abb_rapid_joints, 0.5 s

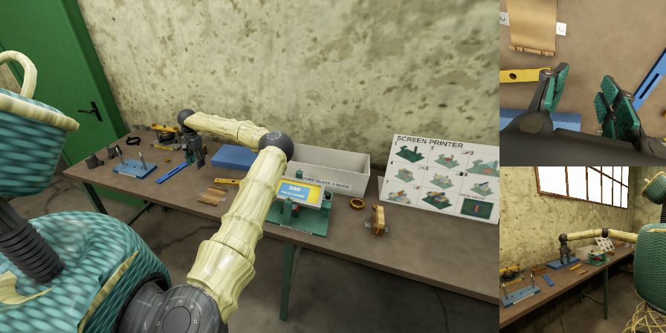R joints 100 10 83 81 102 87 -97, 779 159 125, -2 0 -100, 23 97 0, 52. Torso joints 588. Base. Camera -58 -397 762, 78 26 -57, 28 -96 -4
MoveAbsJ [100.4,10.3,83.3,80.6,101.8,87.2,-97.4], vmax, fine, tool0;
g_MoveTo 52.3;
Set_torso [587.8];
Set_base [0.0,0.0,0.0];

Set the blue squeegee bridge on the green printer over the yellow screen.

MoveAbsJ [97.6,-4.2,83.2,62.4,101.1,86.8,-98.3], vmax, fine, tool0;
g_MoveTo 54.9;
Set_torso [588.8];
